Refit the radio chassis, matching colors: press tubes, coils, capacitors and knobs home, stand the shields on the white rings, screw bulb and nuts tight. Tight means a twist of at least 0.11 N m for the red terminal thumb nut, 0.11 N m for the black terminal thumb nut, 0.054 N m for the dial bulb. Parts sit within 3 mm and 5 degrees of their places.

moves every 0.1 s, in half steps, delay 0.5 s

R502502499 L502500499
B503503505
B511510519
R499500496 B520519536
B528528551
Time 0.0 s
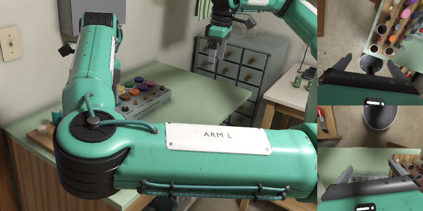C529 R550591491500600500457500410110e621549550 L468603424500600500543500590110e480565334

B533533560
B534534562
L506500498 B531531557
B525526547
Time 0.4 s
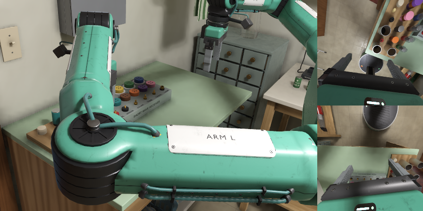C529 R544591488499600500461499408110e615549550 L464602418499600500539501592110e479565330

B516517532
B507507515
hold
hold
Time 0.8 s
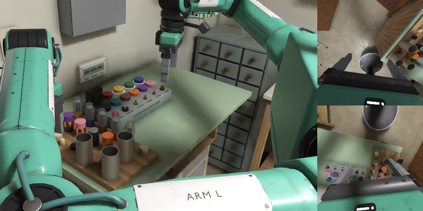C529 R507591464500600500478500403110e570549539 L442603381500600500523500597110e474565300

hold
hold
hold
hold
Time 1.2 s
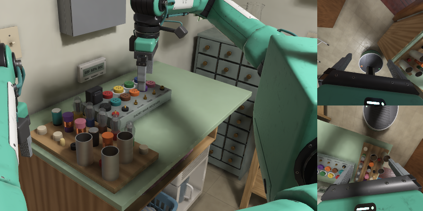C529 R494590451500600500485500401110e545549529 L435603363500600501515499599110e473565281

hold
hold
hold
R498480501500500500460
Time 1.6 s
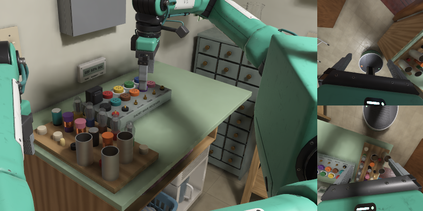C529 R494591452500600500485500401110e545549529 L436603364500600500515500599110e474565281

R490462510500500500460
R468464531500502500460
R447480550500504500470
R447496550500516500500
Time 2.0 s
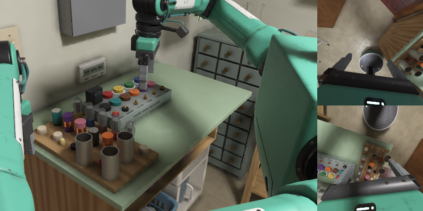C529 R495591452500600500485500401110e545549529 L436603364500600500515500599110e473565281

R457506542501530502500
R465510533501536502500e499498498
R467512532501538502500e499496498
R465512533501538502500
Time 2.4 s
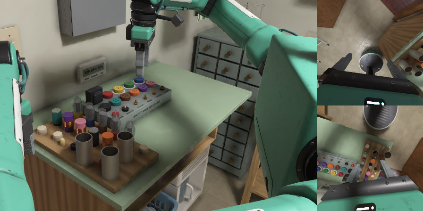C529 R490584457500600500484500401051e545548529 L436602364500600500515500599110e473565281

R465514533500538500500
R464514532500536500500
R465514530501536502500
R467514532501538502500
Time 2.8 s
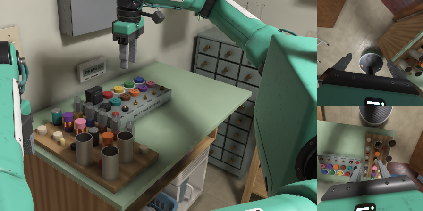C529 R480585466500600500463500407048e546549529 L436603364500600500515500599110e473565281

R465512533500538500500
R467512532500536500500
R467514532501536502500
R467514532501536502500e487498493
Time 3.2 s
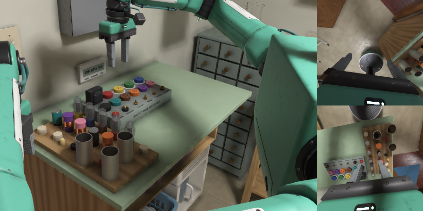C529 R471588473500600500439500421048e545549529 L436603364500600500515500599110e473565281

R467514532500536500500e487498493
R467516532500536500500e487498493
R467520532501536502500
R467522532501538502500
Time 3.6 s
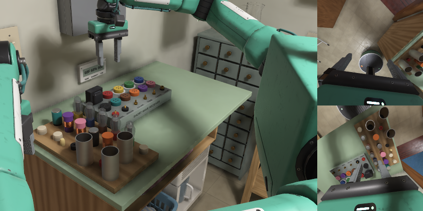C529 R463590481500600500419500441048e543550528 L436603364500600500515500599110e473565281

R468528531501534502500
R465550533501520502500
R463574534500508500500
R476586522
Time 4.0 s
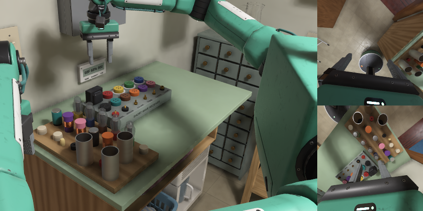C529 R456594488501600500406500466048e540550527 L436603364500600500515500599110e473565281

R493588508
R503576500
R504558499
R503542498
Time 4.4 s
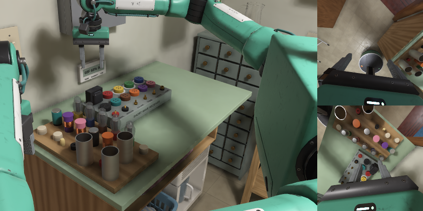C529 R448602495500600500401500485048e536553525 L436603364500600500515500599110e473565281

R503530498
R502514499
R502504499
hold
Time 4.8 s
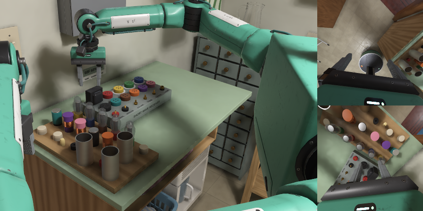C529 R445620497501600500401501486048e534560525 L436603364500600500515500599110e473565281

hold
hold
hold
R503500498
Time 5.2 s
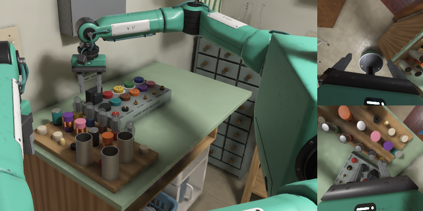C529 R445625497500600500401500485048e534563525 L436603364500600500515500599110e473565281

hold
R503500498
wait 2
R497522500e491500495
R493544501
R494566499
R499578498
R502572499
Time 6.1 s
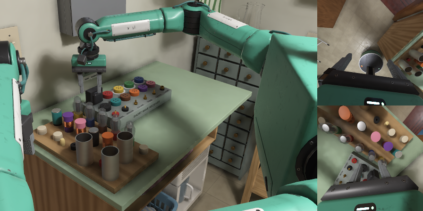C529 R445625497500600500401500485048e534563525 L436603364500600500515500599110e473565281

R502558499
R503544500
R504530499
R502514499
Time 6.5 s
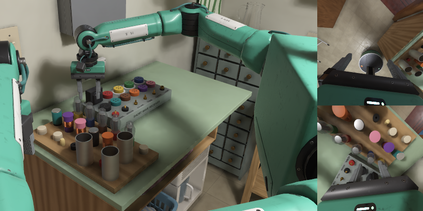C529 R444633497500600500401500485048e532565524 L436603364500600500515500599110e473565281

hold
hold
hold
R503500500500500500460
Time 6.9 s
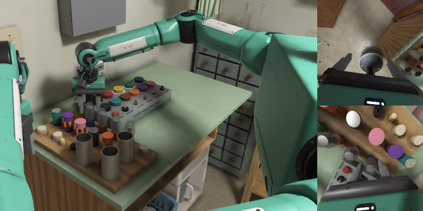C529 R444647497500600500401500485048e531570523 L436603364500600500515500599110e473565281

R503500500500500500460
R502500499500500500460
R503500498500500500490
R503500498500500500490
R502500499498500501490
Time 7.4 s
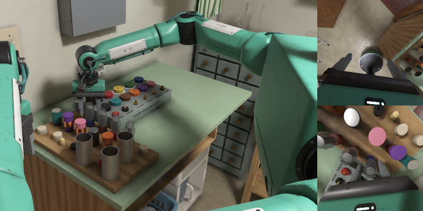C529 R444649497500600500401500485048e531571523 L436603364500600500515500599110e473565281

hold
hold
hold
hold
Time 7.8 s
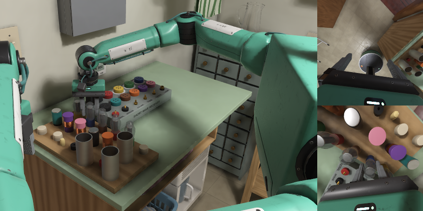C529 R444649497500600500401500485036e531571523 L436603364500600500515500599110e473565281

hold
R502478499
R502452499
R502424499
R505408503e505458503
R514406524
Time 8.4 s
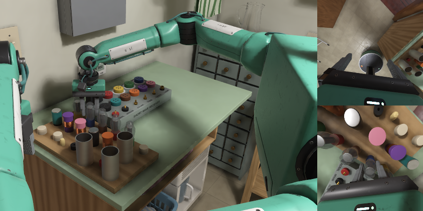C529 R444649497500600499401500485036e531571523 L436603364500600500515500599110e473565281

R527420550
R540446576502500499500
R546466589
R548482595
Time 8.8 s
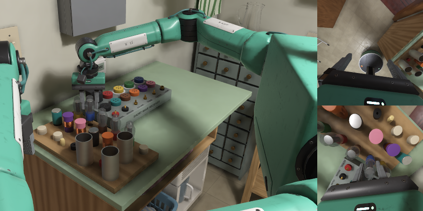C529 R444639497500600499401500485036e532568524 L436603364500600500515500599110e473565281

R549488597
R549490597
R549490594
R549490594
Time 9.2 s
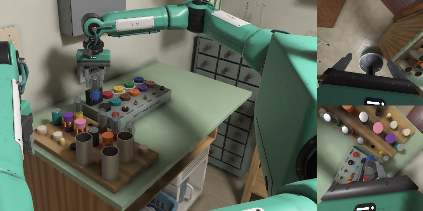C529 R449622507500600500401500485036e540561529 L436603364500600500515500599110e473565281

R549490597e544498511
R549492597e537496508
R551490595
R551490595
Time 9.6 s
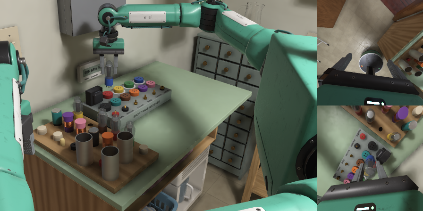C529 R459619528500600500401500485036e552562534 L436603364500600500515500599110e474565281

R549492597
R548500595
R548508592503500500500
R542526579
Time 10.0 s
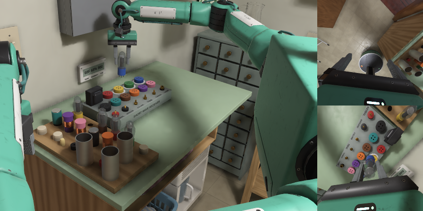C529 R469617550500600499401500485036e562562537 L436603364500600500515500599110e473565281

R533544561
R519554533
R507552509
R502540499
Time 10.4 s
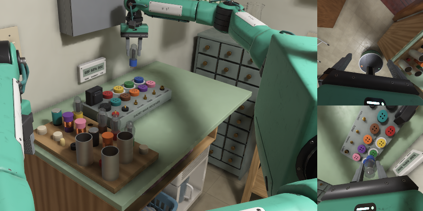C529 R480615571500600499401500485036e567563538 L436603364500600500515500599110e473565281

R503526498
R503512498
hold
R500498497
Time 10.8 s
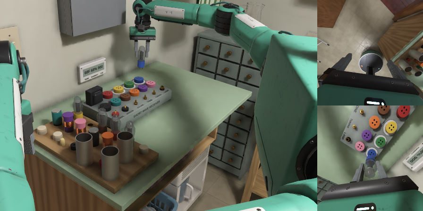C529 R487624585500600500401500485036e567566538 L436603364500600500515500599110e473565281

hold
hold
hold
R495506497
